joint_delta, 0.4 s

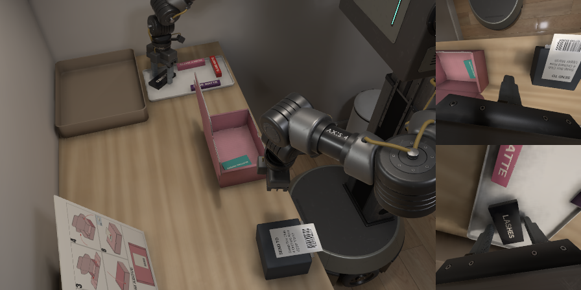R joints 72 22 -120 26 -47 27 70, 665 -406 819, 13 11 -99, -64 77 0, 64. L joints 82 44 -96 110 -72 -6 140, 470 250 953, 0 -17 -99, 26 95 -16, 0. Torso joints 837. Camera 713 780 1770, -13 -64 -76, -97 24 -3

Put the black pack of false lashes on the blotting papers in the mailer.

R501508512514502487498495
